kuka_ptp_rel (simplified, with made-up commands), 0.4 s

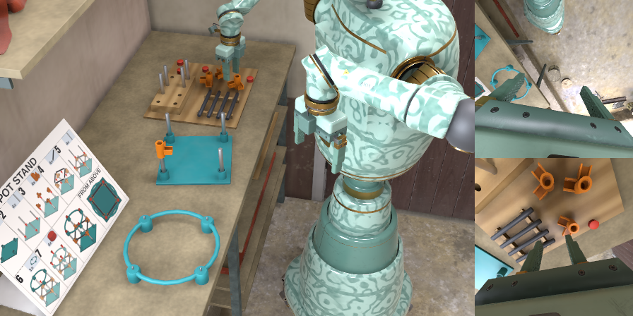R joints 85 109 -112 120 -124 72 49, 224 -513 98, 2 0 -100, -82 -57 -2, 44. L joints 147 60 -120 131 154 -107 111, 312 253 379, 0 0 -100, -23 97 0, 110. Torso joints 416. Base. Camera 807 1109 1228, -26 -71 -66, -93 37 -4

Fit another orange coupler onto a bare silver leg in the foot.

R: PTP_REL {A1 -1.19, A2 3.41, A3 -2.14, A4 -3.81, A5 3.25, A6 -3.92, A7 -2.01}
